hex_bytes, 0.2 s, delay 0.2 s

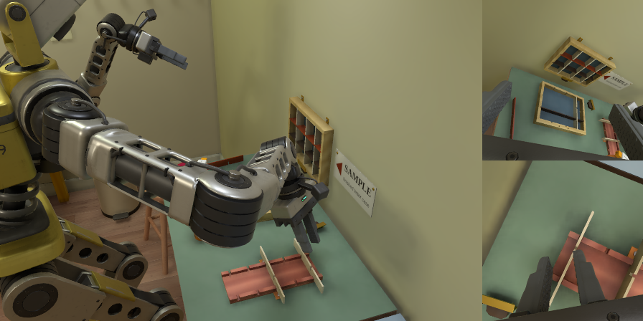R 127 590 619, 32 91 -24, -60 0 -80, 25. L -175 333 1071, 88 46 -10, 12 -41 -90, 110. Base. Camera 666, -2 52 85, 100 3 0

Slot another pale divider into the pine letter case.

7F081081F74182399AC5C800800800800800800000800800800
